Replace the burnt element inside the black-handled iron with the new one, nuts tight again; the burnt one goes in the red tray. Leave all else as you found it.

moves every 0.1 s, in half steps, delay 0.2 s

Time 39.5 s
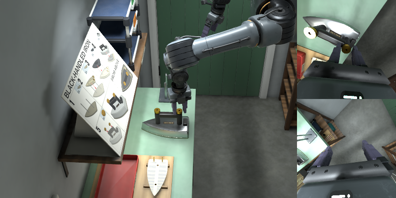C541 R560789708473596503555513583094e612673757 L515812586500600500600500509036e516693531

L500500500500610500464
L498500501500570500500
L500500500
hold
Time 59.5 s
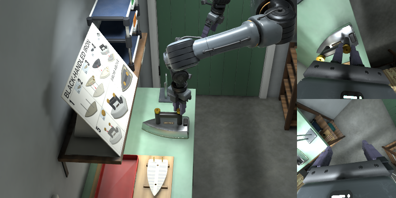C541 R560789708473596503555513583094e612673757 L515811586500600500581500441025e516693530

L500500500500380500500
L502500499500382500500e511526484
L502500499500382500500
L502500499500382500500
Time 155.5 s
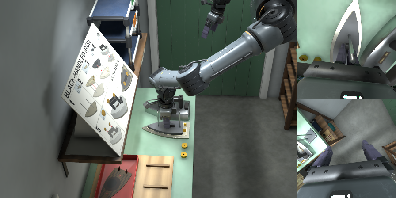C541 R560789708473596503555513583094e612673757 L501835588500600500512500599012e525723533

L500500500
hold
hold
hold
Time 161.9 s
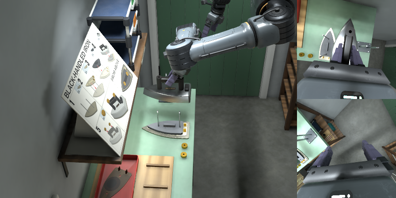C541 R560789708473596503555513583094e612673757 L504790614450586507513500599027e516703544

hold
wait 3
L498500482e498482489
L495500463e496466474
L491496442e501472445
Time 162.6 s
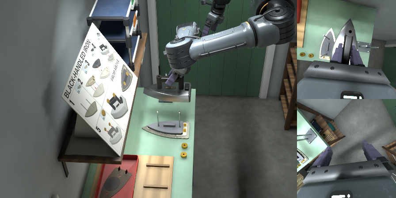C541 R560789708473596503555513583094e612673757 L504790614450586507513500599027e515702544

L491498425e509482421
L491498418e519490407
L490500421e527498405
L492510439
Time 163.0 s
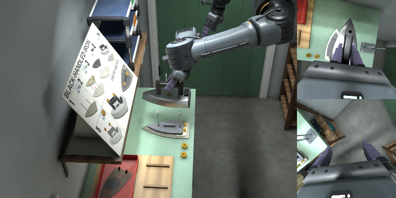C541 R560789708473596503555513583094e612673757 L503790602450587507513500599027e516697533

L496520460
L498522482
L498522494
L499514498
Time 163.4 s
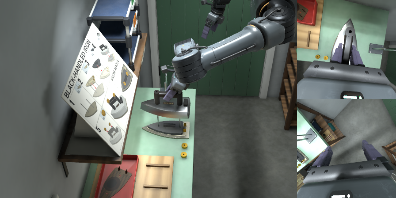C541 R560789708473596503555513583094e612673757 L501792588450587507513500599027e521697517

hold
hold
hold
L501500502500502500500
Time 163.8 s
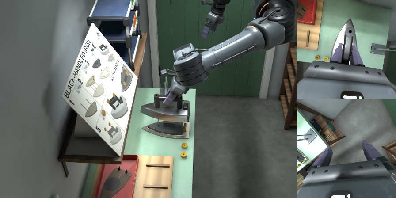C541 R560789708473596503555513583094e612673757 L501795587450587507513500599027e522699516

L501506502
L500510500
L500510500
L500510500
L500510500
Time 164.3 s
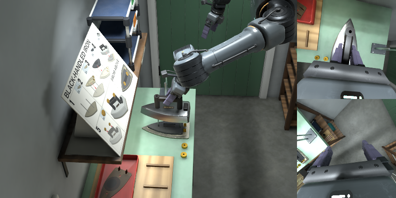C541 R560789708473596503555513583094e612673757 L501797588450586507514500599027e522700516

L500508500
L500508500
L500508500
L503498501
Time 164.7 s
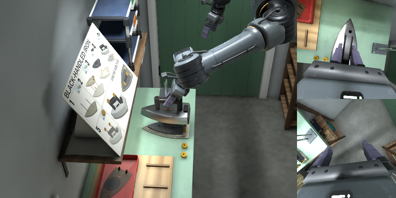C541 R560789708473596503555513583094e612673757 L501799588450587507514500599027e522701516

hold
hold
hold
hold
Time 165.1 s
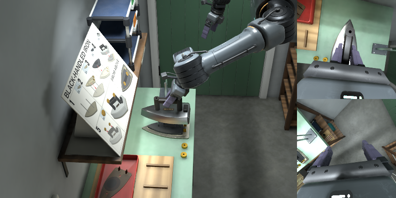C541 R560789708473596503555513583094e612673757 L501799588450586507514500599027e522701517

hold
L500500500
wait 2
L501500497
L503500498
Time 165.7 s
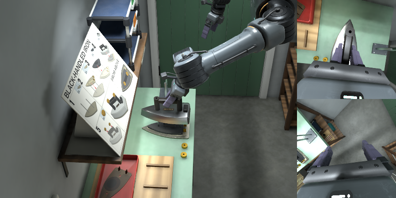C541 R560789708473596503555513583094e612673757 L501799588450586507514500599027e522701517

hold
L506500501
hold
L502500503
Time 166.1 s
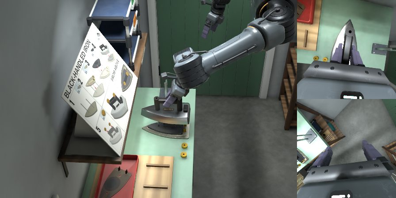C541 R560789708473596503555513583094e612673757 L501799588450586507514500599027e522701516

hold
L501502502
L502504499
hold
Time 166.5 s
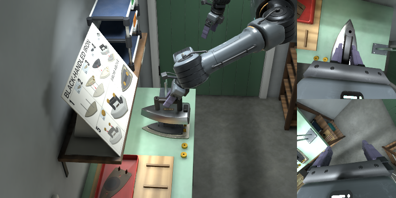C541 R560789708473596503555513583094e612673757 L501799588450586507513500599027e522701517

hold
hold
L503506501
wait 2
L503524501
L503546501
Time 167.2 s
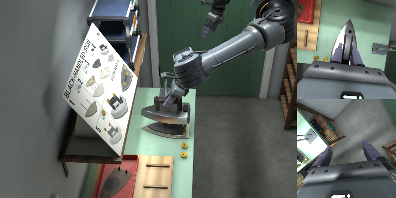C541 R560789708473596503555513583094e612673757 L501799588451587507514500599027e522701517

L502564499
L500574500
L500568500e501528521
L500552500e498518520
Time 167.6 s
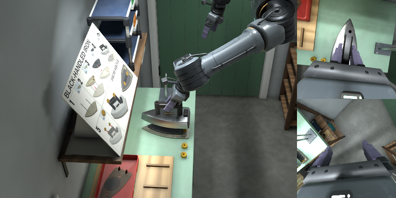C541 R560789708473596503555513583094e612673757 L501808588450587507514500599027e523706518

L499530498
L499516498500500500523
hold
hold
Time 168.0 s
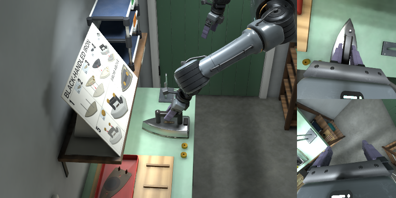C541 R560789708473596503555513583094e612673757 L501820588450587507514500599027e523710521

hold
L500500500
hold
hold
